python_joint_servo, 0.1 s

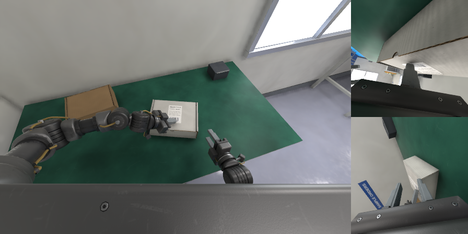R joints 2 37 -80 133 67 -29 -86, 383 -158 138, 91 27 -32, -34 3 -94, 40. L joints 46 32 -80 109 -25 -32 64, 485 10 98, 39 -67 -63, 86 51 0, 0. Torso joints 808. Base. Head 0 57. Camera 119 -1 710, 54 0 -84, 0 -100 0
right.servo_j([0.042, 0.651, -1.399, 2.325, 1.173, -0.504, -1.500])
right.gripper.move(0.040)
left.servo_j([0.807, 0.565, -1.391, 1.901, -0.431, -0.559, 1.109])
left.gripper.move(0.000)
torso.move(0.808)
base.move(0.000, 0.000, 0.000)
head.move(0.000, 1.001)

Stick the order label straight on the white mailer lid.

right.servo_j([0.043, 0.651, -1.399, 2.325, 1.172, -0.506, -1.499])
left.servo_j([0.808, 0.563, -1.393, 1.895, -0.438, -0.558, 1.112])
head.move(0.001, 1.001)
